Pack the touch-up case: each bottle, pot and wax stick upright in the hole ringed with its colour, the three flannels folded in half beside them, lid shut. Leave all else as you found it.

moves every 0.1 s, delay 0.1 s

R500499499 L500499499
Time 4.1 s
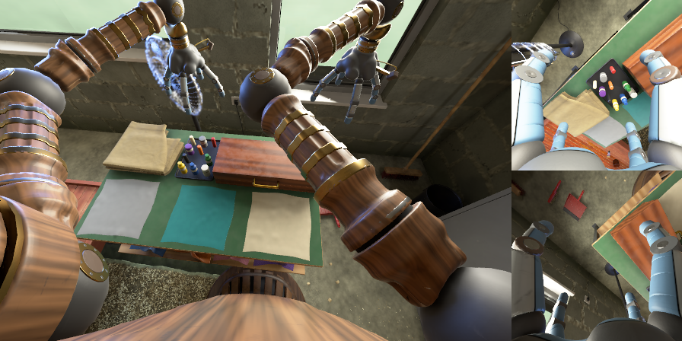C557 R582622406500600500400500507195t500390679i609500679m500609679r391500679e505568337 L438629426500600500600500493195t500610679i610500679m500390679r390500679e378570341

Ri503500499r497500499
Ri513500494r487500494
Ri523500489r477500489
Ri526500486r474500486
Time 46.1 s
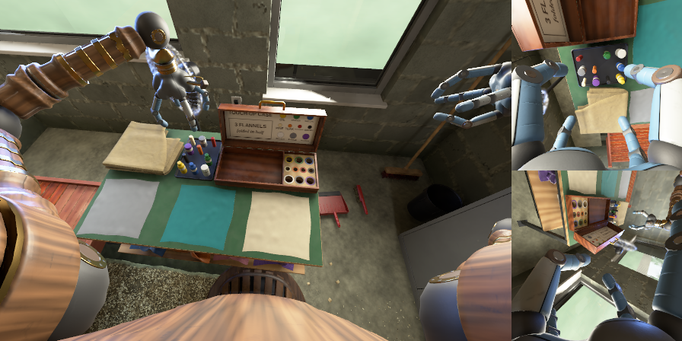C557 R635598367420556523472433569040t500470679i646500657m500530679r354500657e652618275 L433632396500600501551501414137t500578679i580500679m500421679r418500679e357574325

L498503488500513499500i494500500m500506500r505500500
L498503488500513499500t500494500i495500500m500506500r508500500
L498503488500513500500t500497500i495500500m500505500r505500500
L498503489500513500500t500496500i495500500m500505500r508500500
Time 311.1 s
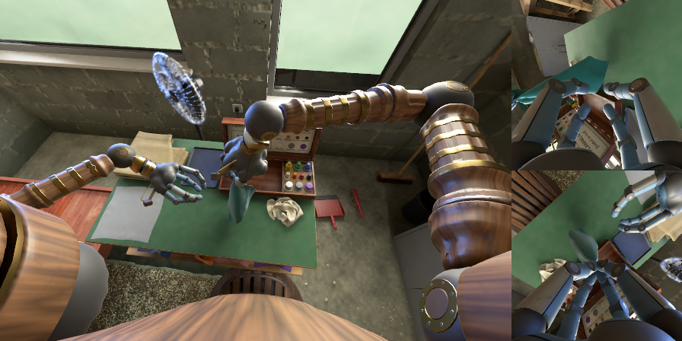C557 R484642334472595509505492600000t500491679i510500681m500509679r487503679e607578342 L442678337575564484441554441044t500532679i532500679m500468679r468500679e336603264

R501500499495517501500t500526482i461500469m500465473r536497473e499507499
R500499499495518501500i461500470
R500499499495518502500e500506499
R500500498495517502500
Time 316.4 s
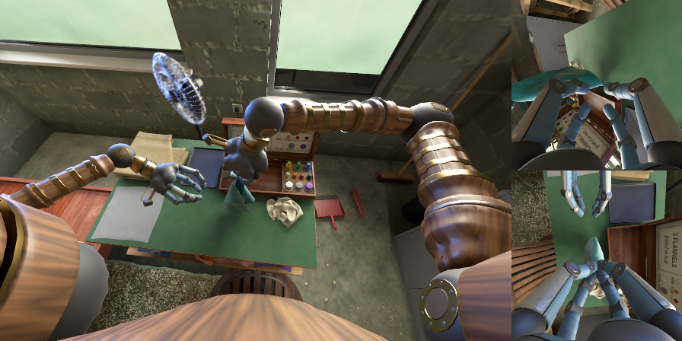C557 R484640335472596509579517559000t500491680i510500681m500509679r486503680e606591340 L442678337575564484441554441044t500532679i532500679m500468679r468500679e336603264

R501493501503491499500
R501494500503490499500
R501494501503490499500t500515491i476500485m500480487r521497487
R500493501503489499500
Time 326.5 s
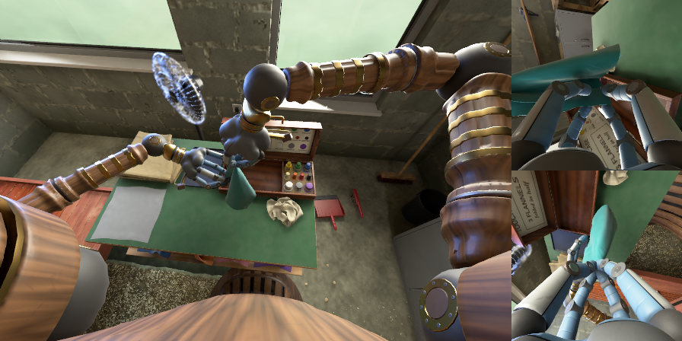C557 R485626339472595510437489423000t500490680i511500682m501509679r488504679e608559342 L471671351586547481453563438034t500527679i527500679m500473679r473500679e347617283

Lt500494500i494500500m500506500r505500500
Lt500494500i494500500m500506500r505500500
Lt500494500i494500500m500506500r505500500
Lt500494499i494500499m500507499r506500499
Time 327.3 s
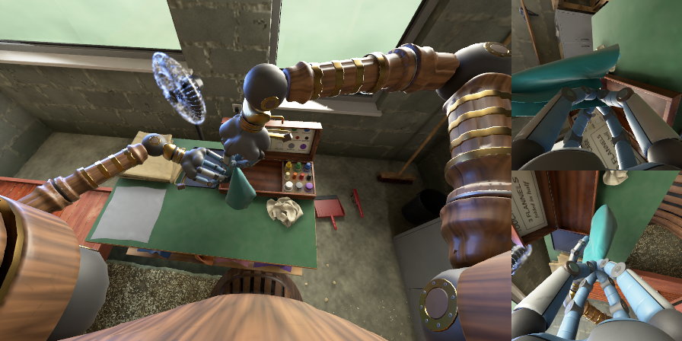C557 R485626339472595510437489423000t500490680i511500682m501509679r488504679e608559342 L471671351586547481453563438005t500512679i514500679m500487680r484499679e347617283

Lt500492499i492500499m501509501r507501499
Lt500491499i490499500m501510499r503501498
Lt500490498i489499498m501510497
Lt500489494i485499493m501516493r514503494
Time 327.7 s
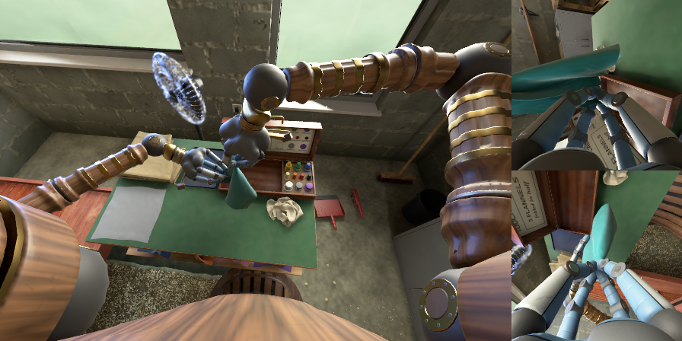C557 R485626339472595510437489423000t500490680i511500682m501509679r488504679e608559342 L471671351586547481453563438002t500510682i513501683m499488684r484497682e347617283

Lt500480487i473498481m502530484r528503485
Lt500471480i460498470m502543472r539503474
Lt500468478i457498467m502545468r541503470
hold
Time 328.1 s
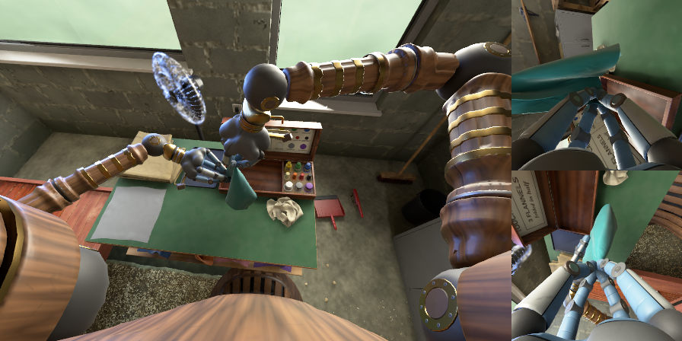C557 R485626339472595510437489423000t500490680i511500682m501509679r488504679e608559342 L471671351586547481453563438000t500510682i512502683m498491683r486497681e347617283

hold
Lt500469479
hold
hold
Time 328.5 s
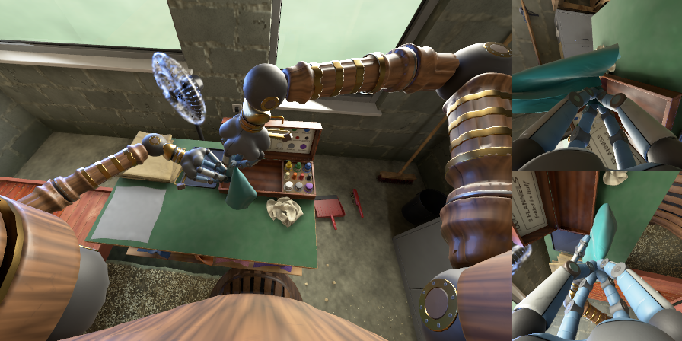C557 R485626339472595510437489423000t500490680i511500682m501509679r488504679e608559342 L471671351586547481453563438000t500509682i512502683m499491683r486497681e347617283

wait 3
R501499499
R502499499500499500500 L500498499500500501500
R504499499501497500500 L500497499500500502500
R505498499501496499500 L499496499501500503500
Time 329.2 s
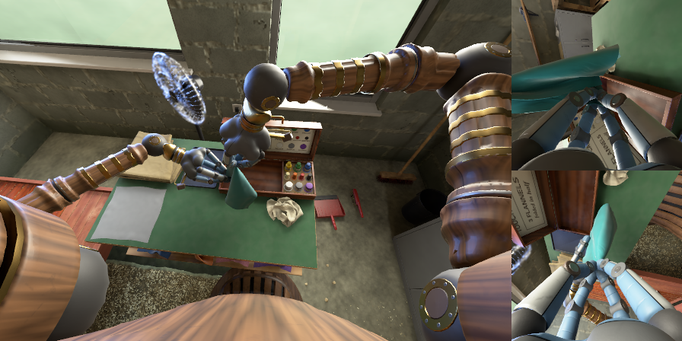C557 R485626339472596509438489423000t500490680i511500682m501509679r488504679e608559342 L471670351586547481452562438000t500509682i512502683m499491683r486497681e347617284

R505498499501495499500 L499495499501499503500
R506498499501494500500 L499494499501499503500
R507498499501494500500 L498494499501499504500
R508498500502493499500 L498492499500499504500
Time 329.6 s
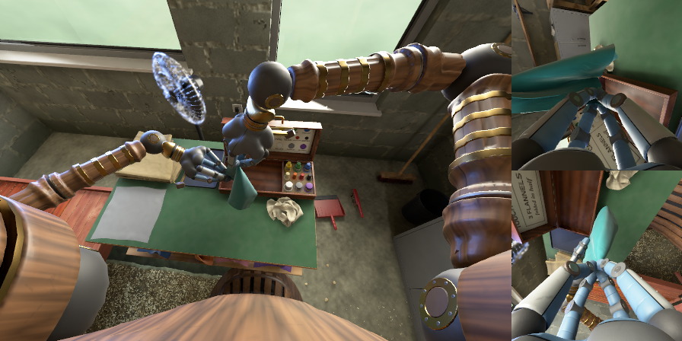C557 R487625339472596509444491418000t500490680i511500682m501509679r488504679e611558341 L471669351584551483450561438000t500509682i512502683m499491683r486497681e346613285

R508498500502492499500 L498492499500500505500
R509498500501492499500 L498492499501500505500
R509499500501492499500 L499491499501499505500e495480509
R510499501502491499500 L498490499501499506500
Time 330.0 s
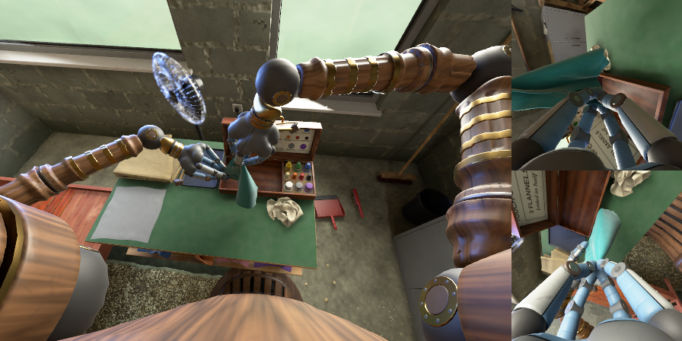C557 R491624339472596507453493412000t500490680i511500682m501509679r488504679e614558339 L469666351580558484446557438000t500509682i512502683m499491683r486497681e343606287

R510499501503490499500e511496494 L498490499501499506500
R510500501502489499500 L498490500501499506500
R510500501502489499500 L498489499501499507500
R511500501502489499500t500516490i474500483m499479487r521496487 L498489499501499507500
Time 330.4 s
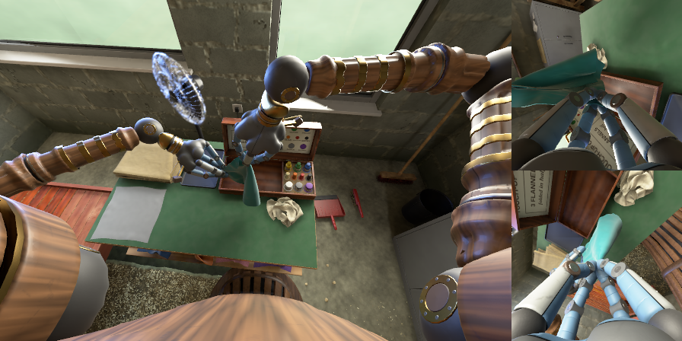C557 R495624340472596506468497405000t500490680i511500682m501509679r488504679e618558337 L468662351575565486442553438000t500509682i512502683m499491683r486497681e341596291

R511501501503489498500t500519488i470500480m499476484r525496484 L499489500501499507500
R511502502503489498500t500521487i467500477m499473481r528496481 L499489500501499508500
R511503503502488499500t500520488i469500479m499474483r526496483 L500488500501499508500
R510503503502488499500t500516491i474500484m499479487r521496487 L500489500501499507500e503470516
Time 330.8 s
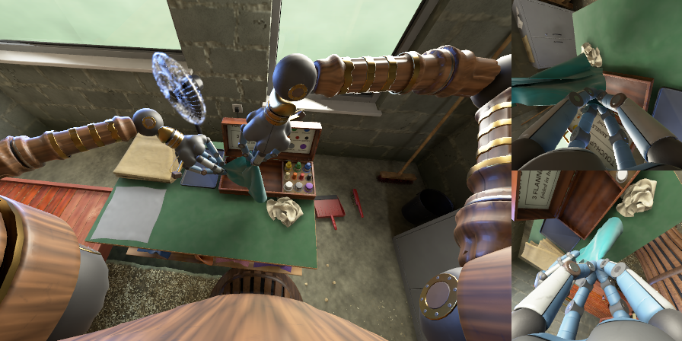C557 R500625342473596505484501401000t500491680i511500682m501509679r488504679e622558334 L467657352567574488437547438000t500509682i512502683m498491683r486497681e341584296

R510504503503488499500t500518488i471500480m499476484r524496484 L500489500501499507500e504469516
R510505503503488499500t500517489i472501482m499478485r523496485 L500490501501499508500e505472516
R510505504502488498500t500518488i470501480m499476484r524496484 L500490501501499508500e507476516
R509506504502488498500t500521487i467501477m499473481r528496481 L501490501501499508500
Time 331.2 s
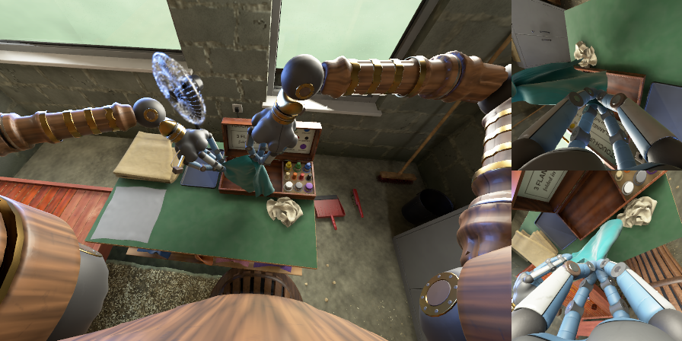C557 R505627343474596504504505400000t500490680i511499682m501509679r488504679e626560331 L467653352558581490433540437000t500509682i512502683m498491683r486497681e342571303

R508507504503488499500t500523485i464501474m499470478r531496478 L501491501502499508500
R508507505503488499500t500525483i461501471m499467475r533496475 L501492500501499507500
R508507505503489499500t500526482i460501469m499466474r535496474e505500496 L501492501501499507500
R508508505502489499500 L502492502501499507500
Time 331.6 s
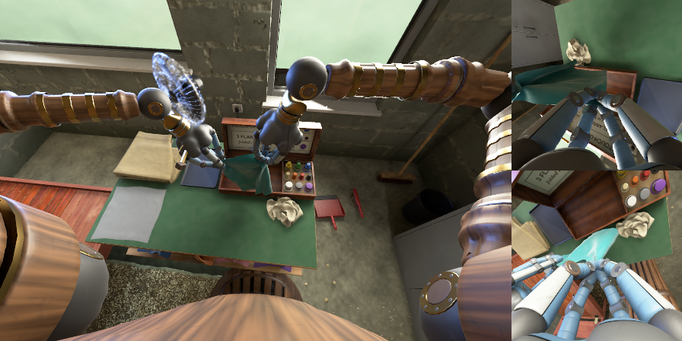C557 R509630346475597502523508403000t500491679i510499682m501508679r488504679e629562329 L467649353548588493430533437000t500509682i512502683m498491683r486497681e345561309

R507508505502489499500t500524484i463501472m499469477r532496477 L502492502501499507500
R506508505503490499500t500520488i468501478m499474482r527496482 L502493501501499507500e514478516
R506508504503490498500t500519488i469501479m499475483r525496483 L502494501501499506500
R505508504502490498500t500513493i478501487m499483490r517496490 L503494501501499506500
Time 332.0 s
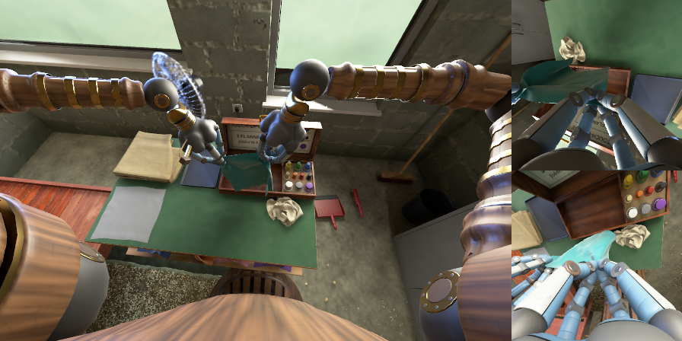C557 R512634349476597502539511408000t500491679i510499682m501508679r488504679e631563328 L468646355538592495428526436000t500509682i512502683m498491683r486497681e351551315

R504508504502491499500 L503495501501499506500
R504507504502492499500t500514492 L502495501501499505500
R504507503502493499500i477501486 L502495501501500505500
R503506503502493499500 L502496501501500504500
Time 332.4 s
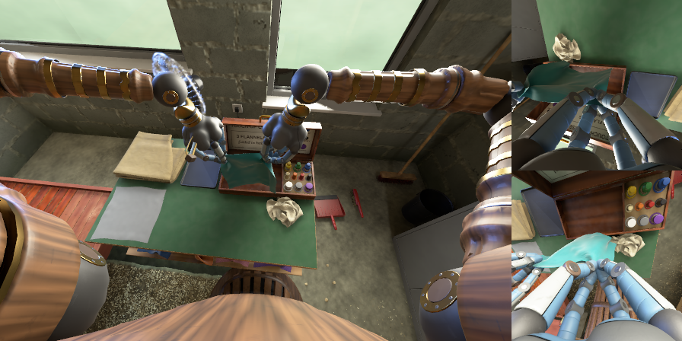C557 R514638351478598501551513415000t500490680i511499682m501509679r488504679e631565327 L469644356530595497427521435000t500509682i512502683m498491683r486497681e356544320

R502505503501493500500 L502496501501499504500
R501505503501494500500 L501497501501499504500
R502504502501496499500 L501497500500500503500
R501503501501496499500 L501497500500500502500
